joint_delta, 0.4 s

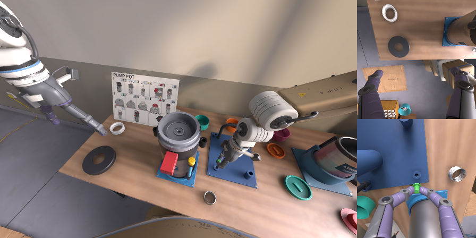R joints 106 28 -120 124 -56 -6 29, 325 -177 98, 7 13 -99, -89 45 0, 7, tips 0 -12 146, 0 12 147. L joints 150 39 -123 120 -76 42 -120, 318 290 329, 0 0 -100, -23 -97 0, 126, tips 0 82 142, 0 -81 143. Torso joints 484. Base. Camera 102 1 594, 68 0 -73, 1 -100 0

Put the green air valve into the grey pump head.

R654484576492456706458493t500510496i500484494 L501500500499500501499499t500500500i500499500 B500500500
